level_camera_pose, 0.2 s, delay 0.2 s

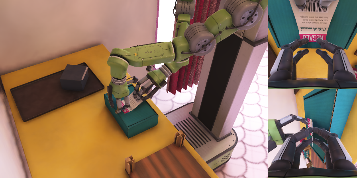R 17 823 811, -74 50 -45, 43 86 25, 0, tips 18 -5 146, 18 6 145, -18 6 145, -18 -5 146. L -70 836 758, -6 100 -3, 50 0 -87, 20, tips 19 18 146, 18 -18 146, -18 -18 146, -18 19 147. Base. Camera 922, 0 69 72, 100 0 0
R504706453426550455543586525000t500500500i500500500m500500500r500500500 L483709440494600497550500413020t500500500i500500500m500500500r500500500 B500500500

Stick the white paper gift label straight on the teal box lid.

R503705452433562459553578531000t500496499i500504499m500503499r500497499 L483711440494600497550501413022t499501502i500499502
